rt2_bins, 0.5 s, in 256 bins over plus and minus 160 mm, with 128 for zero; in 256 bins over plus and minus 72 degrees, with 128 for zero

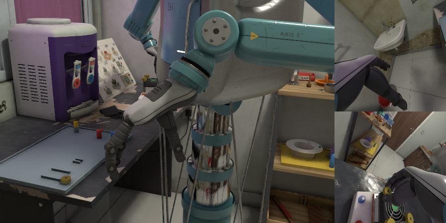R -118 -637 842, 0 0 -100, -42 91 0, 18, tips 13 30 124, 24 64 125, 7 62 124. L 351 340 921, 0 0 -100, -100 0 0, 96, tips 15 12 123, 21 -106 124, 4 -106 125. Base. Camera 533 788 1163, -41 -86 -31, -90 43 2

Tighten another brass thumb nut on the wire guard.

0 128 127 128 128 128 188 191 129 125 128 128 131 128 128 132 128 128 128 128 128 128 128 0 128 128 128 128 128 128 128 128 128 128 128 128
